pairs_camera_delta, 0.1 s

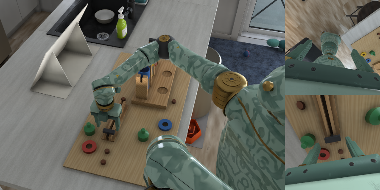R -138 123 1267, 0 70 72, 97 18 -18, 70. L 45 261 704, 0 70 71, -40 -66 64, 110. Base. Camera 1983, 0 -70 -71

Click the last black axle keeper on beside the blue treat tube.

R: position x=+1 y=+9 z=+9 rotation rx=+0.0 ry=+0.1 rz=+0.7 | L: position x=+0 y=+0 z=+0 | base forward=+0 left=+0 turn_left=+0.0
